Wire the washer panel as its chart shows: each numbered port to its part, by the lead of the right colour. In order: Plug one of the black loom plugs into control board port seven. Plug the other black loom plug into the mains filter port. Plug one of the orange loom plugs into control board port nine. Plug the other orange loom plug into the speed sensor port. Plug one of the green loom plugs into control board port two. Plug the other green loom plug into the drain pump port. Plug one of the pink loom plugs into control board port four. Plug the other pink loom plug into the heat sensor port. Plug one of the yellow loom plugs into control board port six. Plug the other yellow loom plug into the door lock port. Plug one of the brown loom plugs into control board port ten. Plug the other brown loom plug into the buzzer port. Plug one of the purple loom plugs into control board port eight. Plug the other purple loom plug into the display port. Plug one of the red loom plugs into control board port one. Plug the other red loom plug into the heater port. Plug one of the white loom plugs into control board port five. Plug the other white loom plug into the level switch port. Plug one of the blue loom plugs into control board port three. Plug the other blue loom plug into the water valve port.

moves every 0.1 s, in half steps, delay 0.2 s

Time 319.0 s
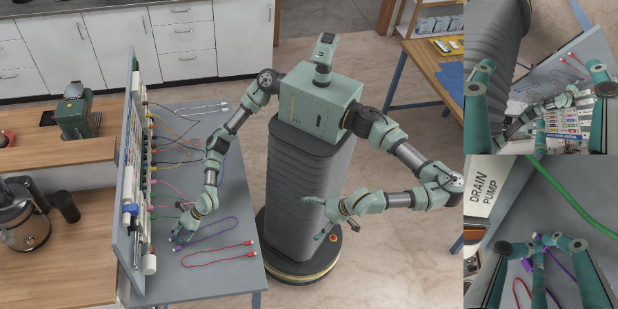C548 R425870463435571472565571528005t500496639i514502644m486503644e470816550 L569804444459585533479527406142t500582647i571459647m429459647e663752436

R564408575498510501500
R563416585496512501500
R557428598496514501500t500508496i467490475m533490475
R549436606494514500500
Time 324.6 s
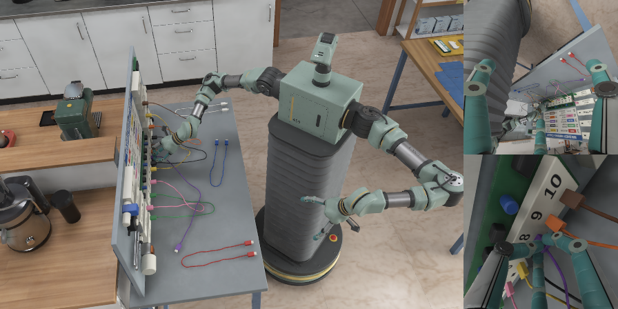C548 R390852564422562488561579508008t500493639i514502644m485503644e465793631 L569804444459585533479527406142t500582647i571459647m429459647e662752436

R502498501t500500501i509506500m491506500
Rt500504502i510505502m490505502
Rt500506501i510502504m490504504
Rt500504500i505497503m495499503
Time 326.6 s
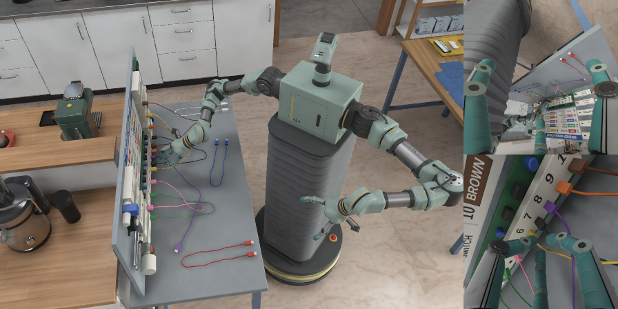C548 R409845548421560491559580513019t500484646i516509646m484509646e469807623 L569804444459585533479527406142t500582647i571459647m429459647e662752436

R589500406507488502500t500499501m501500500
R586502405507480502500
R582504404506474500500
R579504401506470500500
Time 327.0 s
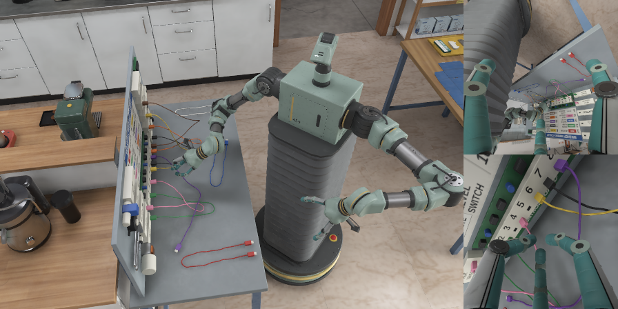C548 R425845531420559489557580521018t500483647i515508647m485509647e475822607 L569804444459585533479527406142t500582647i571459647m429459647e663752436

R572506399504468499500
R564508395504468499500
R554510390501466498500
R543510385501464496500
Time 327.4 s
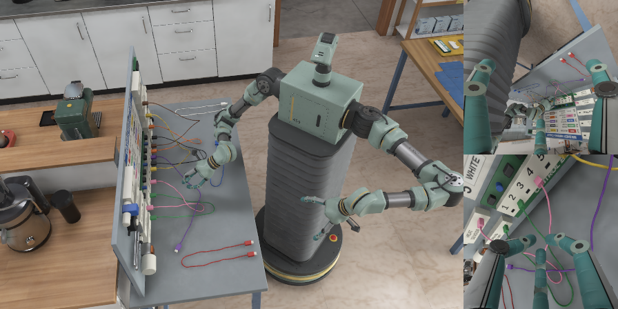C548 R438847512424560476552579534018t500483647i515508647m485509647e477827594 L569804444459585533479527406142t500582647i571459647m429459647e663752436

R527512381500460494500
R510512380499458490500
R490514384498456488500
R473516391498456486500
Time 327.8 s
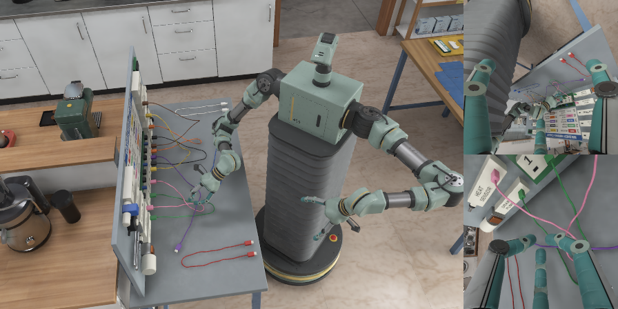C548 R444849490433563460545577546018t500483647i515508647m485509647e473826582 L569804444459585533479527406142t500582647i571459647m429459647e663752436

R458520402497454484500e444446460
R451524413497454484500
R448526424499456484500
R449530434500458485500
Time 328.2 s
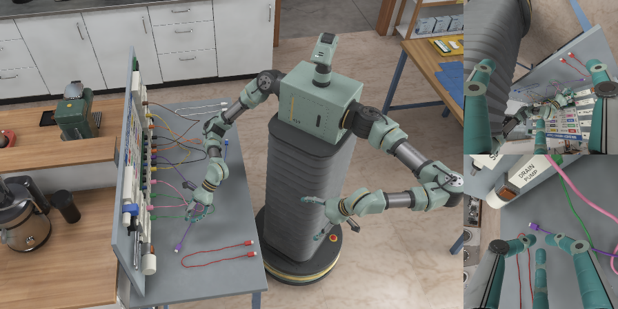C548 R439854470452568444537573557018t500483647i515508647m485509647e464817574 L569804444459585533479527406142t500582647i571459647m429459647e663752436

R453536449499466490500
R464542465500476492500
R482530480499486496500
R492512494499494498500
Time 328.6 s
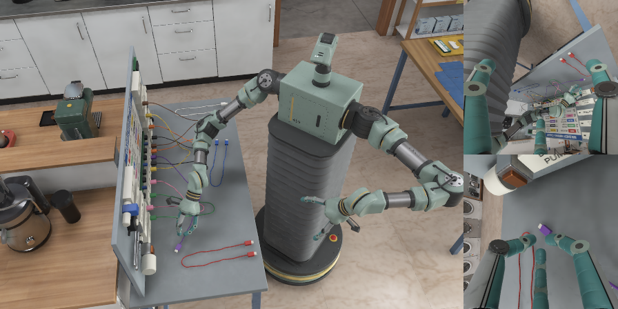C548 R432861459470571436529571565018t500483647i515508647m485509647e458809566 L569804444459585533479527406142t500582647i571459647m429459647e663752436

hold
hold
hold
hold
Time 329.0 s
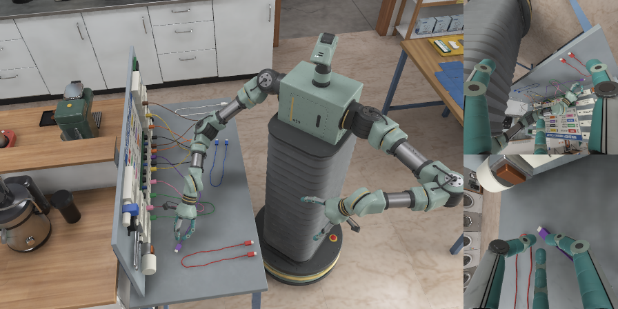C548 R431862458473571435527571565018t500483647i515508647m485509647e458808565 L569804444459585533479527406142t500582647i571459647m429459647e663752436

R495506489t500493500i506504500m494503500
R491512478500502500500
R491520469
R492526475500502500500m497502500
R495530485t500499500
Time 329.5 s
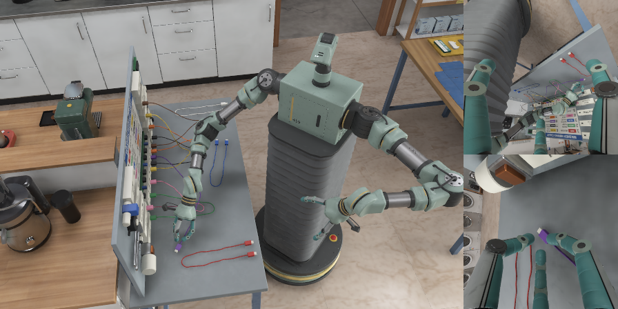C548 R430864455472571435528571565029t500477647i519511647m481511647e459809561 L569804444459585533479527406142t500582647i571459647m429459647e663752436

R497528497
R501522502
R501516504
hold
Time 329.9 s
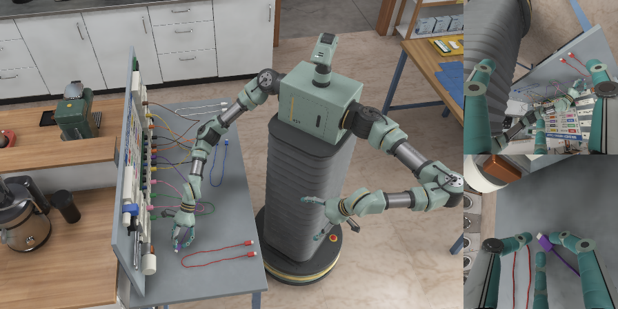C548 R429870452472571435528571565032t500476647i521512647m479512647e461810557 L569804444459585533479527406142t500582647i571459647m429459647e663752436

hold
Ri501502500
hold
Rm500502501
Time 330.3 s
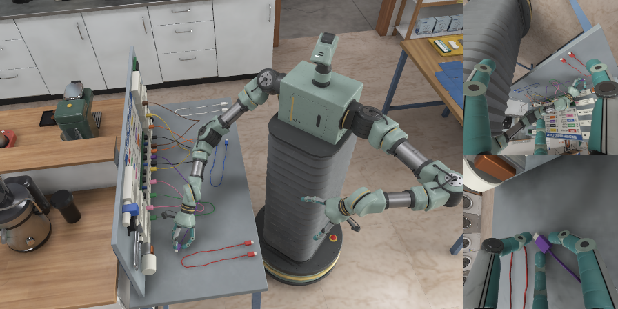C548 R429871452472571435528571565031t500476647i521510646m479511646e462810557 L569804444459585533479527406142t500582647i571459647m429459647e663752436

Rt500505500i497500501m503500501
R501504502t500512500i490496501m510496501
R502504501t500512500
R502506501t500503499i496499499m504499499
R503506503t500509495i486494492m514494492
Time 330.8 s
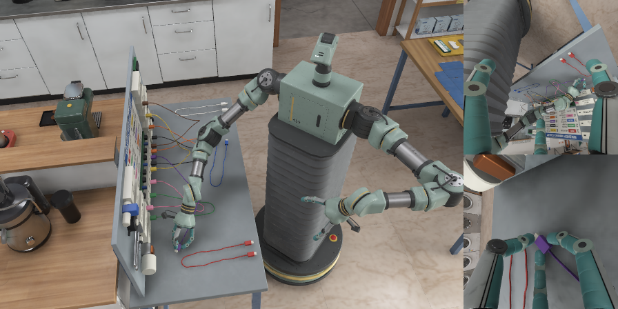C548 R429871452472571435528571565016t500485647i515507647m485507647e462810556 L569804444459585533479527406142t500582647i571459647m429459647e663752436

Rt500516489i476489483m524489483
Rt500522486i470486477m530486477
Rt500517488i468487475m532486475
Rt500514491
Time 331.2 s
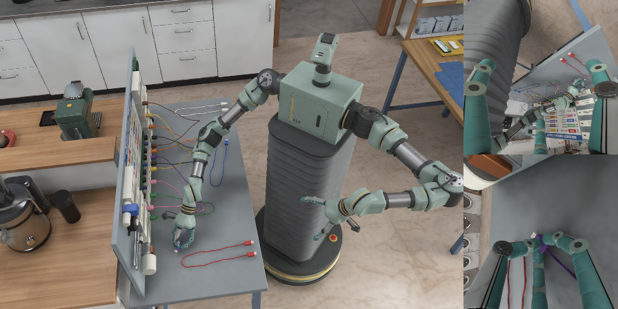C548 R429872452472571435528571565007t500494641i514503645m486503645e462811556 L569804444459585533479527406142t500582647i571459647m429459647e663752436

R501500504m532487476
Rm532488476
Ri468488476
Rt500512493
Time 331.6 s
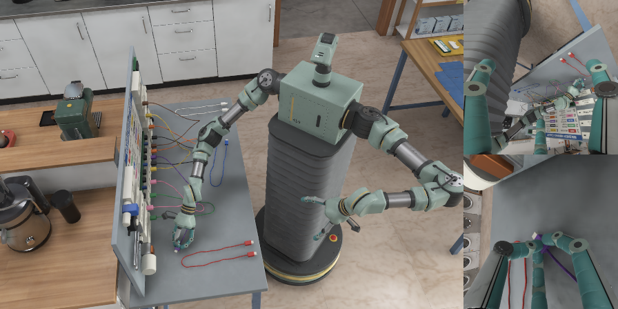C548 R429872452472571435528571565006t500495640i514503644m486502644e462811556 L569804444459585533479527406142t500582647i571459647m429459647e663752436

R502494506
R503468511
R506438521502502499500t500511493i467489475m533489475
R510406541504506499500
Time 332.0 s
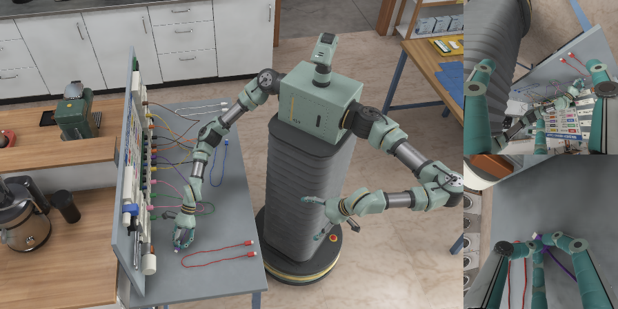C548 R429871452472571435528571565005t500496641i514503644m486502644e461810557 L569804444459585533479527406142t500582647i571459647m429459647e663752436

R516394560506514498500e471478557
R519394578510524497500e474480558
R522400587511530497500e477480549
R518406595513534494500
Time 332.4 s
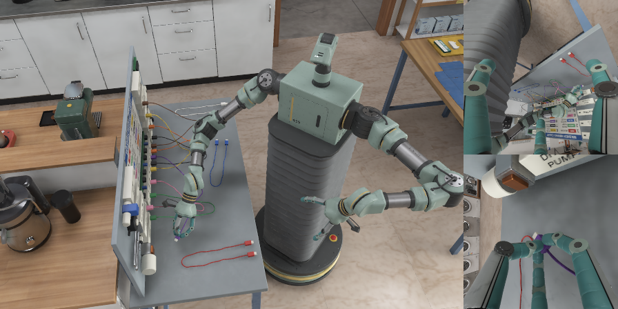C548 R431854461468573440534568565005t500496640i514503644m487503644e456807567 L569804444459585533479527406142t500582647i571459647m429459647e663751436

R515412598515534493500t500510494
R510414602516532491500i466489474m534490474
R508418604516530491500
R504420610516528491500
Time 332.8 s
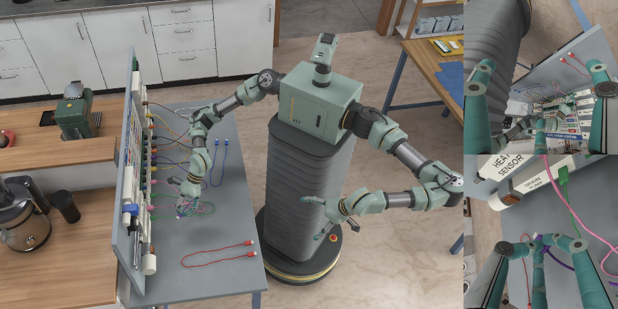C548 R434838479460579453549561562005t500496641i514503644m487503644e451801576 L569804444459585533479527406142t500582647i571459647m429459647e663752436

R500424611516526491500
R494426612514526490500
R490428614514524490500
R485430615510524491500t500509494i465490473m535490473
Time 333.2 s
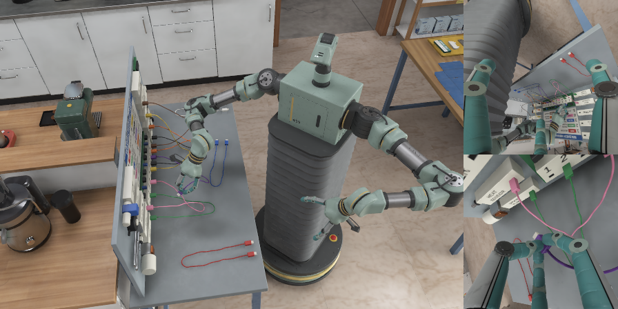C548 R434825499457584467562553558005t500496641i514503644m487503645e446790585 L569804444459585533479527406142t500582647i571459647m429459647e663752436

R480432615508524491500
R478434615507524494500t500508495
R476436616505524494500
R473438617503524497500
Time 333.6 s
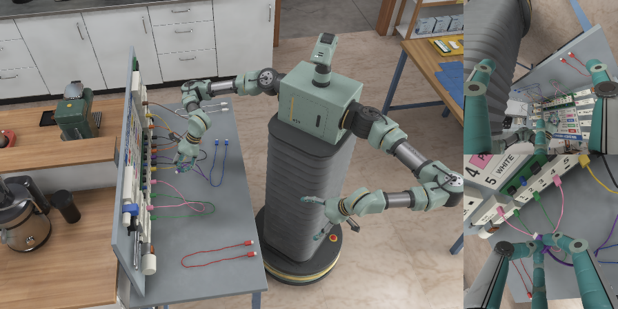C548 R431813519458588478572548550005t500496640i514503644m487503645e443776600 L569804444459585533479527406142t500582647i571459647m429459647e663752436

R470440616502524499500t500507496
R466440615501522502500i465490472
R465442613497522505500m535490472
R464444615496524507500
